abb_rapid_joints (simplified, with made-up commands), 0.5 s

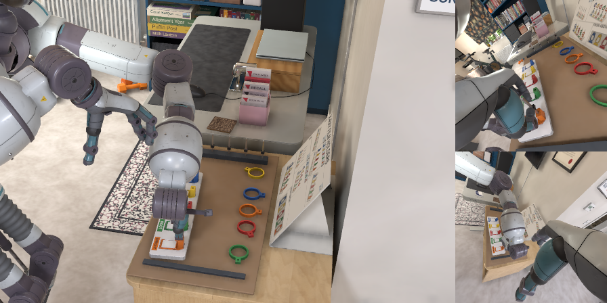R joints 82 91 -29 130 111 -74 -1, 476 -341 524, 0 0 -100, 72 70 0, 119, tips 21 -14 152, 30 130 154, 6 130 155. L joints 104 -1 -110 84 -95 113 6, 579 -103 87, -1 11 -99, 12 -99 -11, 6, tips 24 -39 133, 27 -77 135, 9 -54 86. Torso joints 468. Camera 739 -1412 1230, -2 84 -55, 100 4 3
T_ROB_R: MoveAbsJ [82.3,91.1,-29.2,129.9,110.8,-74.3,-1.3], v10, fine, tool0;
T_ROB_R: g_MoveTo 119.0;
T_ROB_R: Set_thumb [21.3,-13.6,151.9];
T_ROB_R: Set_index [29.9,129.6,153.6];
T_ROB_R: Set_middle [5.8,130.3,154.5];
T_ROB_L: MoveAbsJ [103.8,-1.4,-110.0,84.1,-94.8,112.9,6.1], v10, fine, tool0;
T_ROB_L: g_MoveTo 6.1;
T_ROB_L: Set_thumb [23.8,-38.7,132.6];
T_ROB_L: Set_index [27.0,-76.9,135.1];
T_ROB_L: Set_middle [8.6,-53.6,85.9];
Set_torso [468.3];

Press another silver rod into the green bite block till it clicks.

T_ROB_R: MoveAbsJ [82.5,91.1,-29.1,130.0,110.9,-74.4,-1.2], v10, fine, tool0;
T_ROB_R: Set_thumb [21.2,-13.5,151.9];
T_ROB_R: Set_index [30.0,129.5,153.6];
T_ROB_R: Set_middle [5.7,130.2,154.5];
T_ROB_L: MoveAbsJ [113.2,-1.0,-112.3,89.3,-86.2,110.9,7.2], v150, fine, tool0;
T_ROB_L: g_MoveTo 5.9;
T_ROB_L: Set_thumb [23.8,-38.8,132.9];
T_ROB_L: Set_index [26.9,-77.3,135.3];
T_ROB_L: Set_middle [8.6,-54.6,91.9];
Set_torso [467.4];
